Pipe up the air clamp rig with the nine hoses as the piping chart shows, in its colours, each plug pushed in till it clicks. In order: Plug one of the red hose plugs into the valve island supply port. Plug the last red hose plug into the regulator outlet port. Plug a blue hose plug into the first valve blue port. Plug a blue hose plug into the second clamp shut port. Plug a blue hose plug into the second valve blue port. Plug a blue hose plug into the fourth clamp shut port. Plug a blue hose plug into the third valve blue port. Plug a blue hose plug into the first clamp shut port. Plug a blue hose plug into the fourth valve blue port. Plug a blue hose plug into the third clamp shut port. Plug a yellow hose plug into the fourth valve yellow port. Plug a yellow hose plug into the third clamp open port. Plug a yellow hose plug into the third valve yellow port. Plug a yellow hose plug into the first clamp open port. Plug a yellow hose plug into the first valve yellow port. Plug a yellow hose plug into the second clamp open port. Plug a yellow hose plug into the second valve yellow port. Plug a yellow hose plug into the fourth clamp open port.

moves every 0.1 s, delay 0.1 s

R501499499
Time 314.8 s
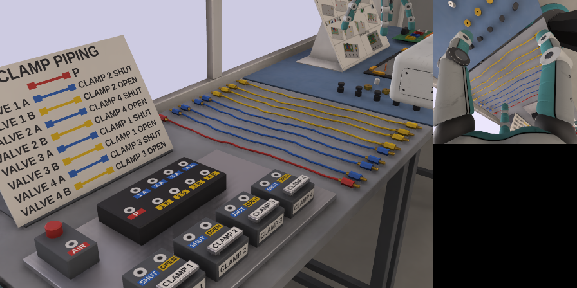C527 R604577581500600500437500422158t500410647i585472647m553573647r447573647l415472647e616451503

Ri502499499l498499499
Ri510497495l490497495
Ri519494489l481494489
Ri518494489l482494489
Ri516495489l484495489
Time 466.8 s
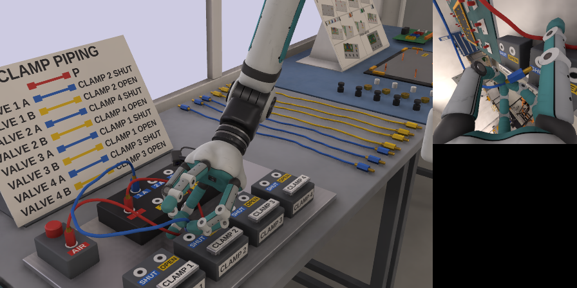C527 R488615404459556428591531472002t500489634i599468640m506506633r495505635l411471645e551485440

hold
R502487500502499500500
R502473500505498499500
R502459500508495496500t500507495r506494495
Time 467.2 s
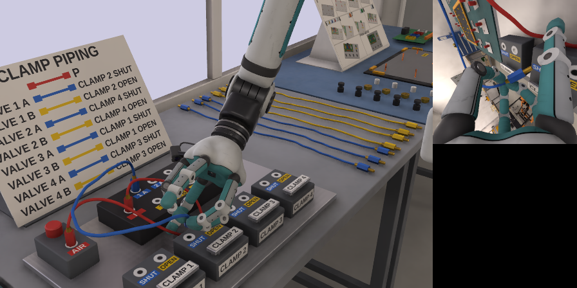C527 R488610404460559430591532475002t500489634i599468640m506506633r495505635l411471645e555480438

R502452501510491493500
R503459503509486490500t500508494m495495495r507493494
R505470505508483488500t500509493m494494494r507492493
R506477507508481486500t500510492m493493493r508492492
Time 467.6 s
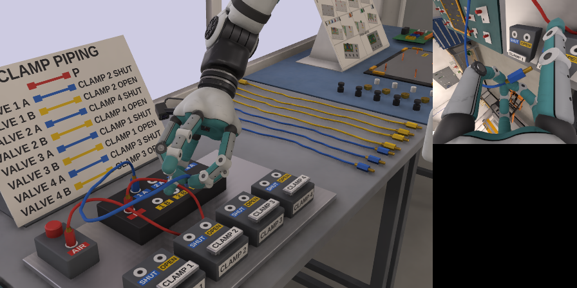C527 R490593405482572433598521496002t500489634i599468640m506506633r495505635l411471645e565469434

R510481510508476485500t500511491m493493492r508491491
R515486516508471485500t500512490m492492491r509490490
R522492524508469490500r509490491
R528497529506469497500
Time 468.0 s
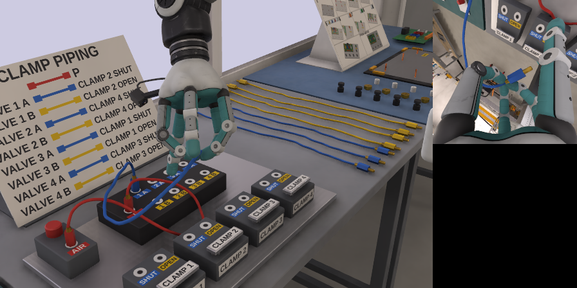C527 R496587412521580444593501537001t500489633i599468640m506506633r495505634l411471645e562472434

R532502531504468501500
R533504531503468502500
R532506531502468501500
R531506531502468501500
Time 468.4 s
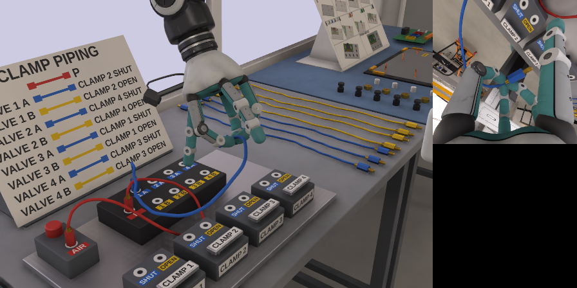C527 R510589426541584463566501575001t500489633i599468640m506506633r495505634l411471645e562472435

R532506531502468502500
R532505531502468503500
R532506531501468503500
R532506531501468502500
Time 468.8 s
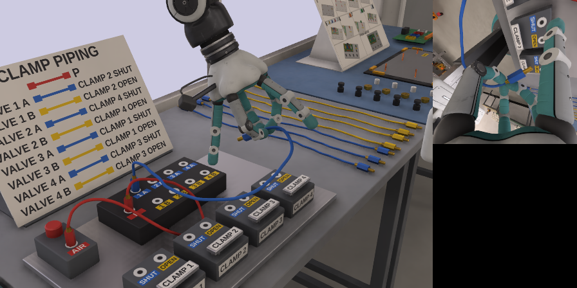C527 R523592441549586487524501597001t500489633i599468640m506506633r495505634l411471645e566468434

R532506531501468502500
R532506530501468503500
R532505530500468503500
R532505530499468503500
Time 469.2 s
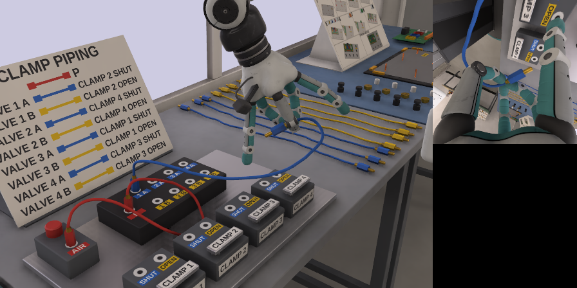C527 R536595455545588511477500597001t500489633i599468640m505506633r495505634l411471645e574462434

R532507531499468503500
R532509530499468503500
R530516528499469502500
R527525525499472502500
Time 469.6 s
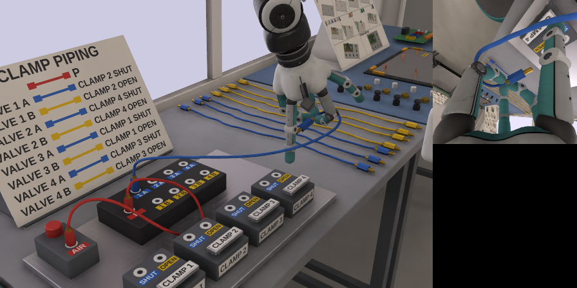C527 R549600469532591527435500576001t500489633i599468640m505506633r494504634l411471645e582458435

R518534515499482501500
R509539505499491500500
R503534500500496500500
R502524498
